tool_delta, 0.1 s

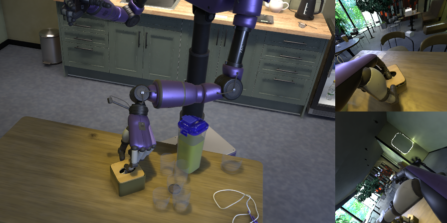R -345 585 1763, 69 -6 -72, -72 -6 -69, 168, tips 26 -19 216, 37 182 218, 7 183 219, -22 184 213, -49 181 180. L -127 1150 1259, -32 94 -13, -43 -3 90, 16, tips 30 -52 196, 30 -111 198, 12 -79 110, -18 -75 98, -39 -73 89. Camera 1994, 4 56 83, 100 -7 0

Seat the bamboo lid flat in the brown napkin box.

R500500500500500500500t500500500 L499501502501502500485t502483494i503517492m500500501r500500499l501500500
